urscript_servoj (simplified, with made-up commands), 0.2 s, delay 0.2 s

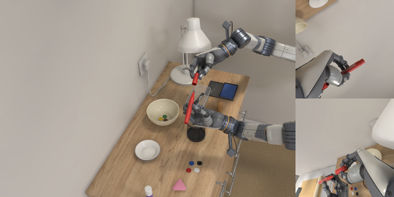R joints 99 0 -56 72 -118 63 -66, 511 211 1218, 3 95 -30, 96 -11 -25, 8, tips 14 35 124, 24 60 125, 6 57 125, -10 43 56, -22 41 51. L joints -25 130 1 127 -27 -83 -24, 490 341 1182, 44 22 87, -89 -2 45, 11, tips 15 -35 123, 23 -61 125, 6 -61 125, -10 -43 56, -22 -42 50. Torso joints 485. Camera 251 1046 1942, 36 -63 -69, -90 -42 -10
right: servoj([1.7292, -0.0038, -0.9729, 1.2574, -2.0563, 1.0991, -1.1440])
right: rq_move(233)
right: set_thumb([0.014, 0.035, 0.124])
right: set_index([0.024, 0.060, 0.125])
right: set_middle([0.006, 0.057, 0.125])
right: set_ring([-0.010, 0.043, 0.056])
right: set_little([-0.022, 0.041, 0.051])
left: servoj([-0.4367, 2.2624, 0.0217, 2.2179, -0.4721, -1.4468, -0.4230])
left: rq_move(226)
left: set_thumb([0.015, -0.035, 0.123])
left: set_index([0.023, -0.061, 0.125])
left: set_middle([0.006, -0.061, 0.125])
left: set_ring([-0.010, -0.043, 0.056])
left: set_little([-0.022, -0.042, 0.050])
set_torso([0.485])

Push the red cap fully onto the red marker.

right: servoj([1.7170, -0.0390, -1.0188, 1.2471, -2.0650, 1.0283, -1.1071])
right: rq_move(255)
right: set_thumb([0.015, 0.049, 0.119])
right: set_index([0.022, 0.051, 0.122])
right: set_middle([0.006, 0.052, 0.123])
right: set_ring([-0.010, 0.044, 0.055])
right: set_little([-0.021, 0.041, 0.052])
left: servoj([-0.4403, 2.2618, 0.0228, 2.2173, -0.4730, -1.4492, -0.4220])
left: rq_move(255)
left: set_thumb([0.017, -0.048, 0.119])
left: set_index([0.022, -0.053, 0.123])
left: set_middle([0.005, -0.055, 0.122])
left: set_ring([-0.010, -0.042, 0.056])
left: set_little([-0.022, -0.041, 0.051])
set_torso([0.486])
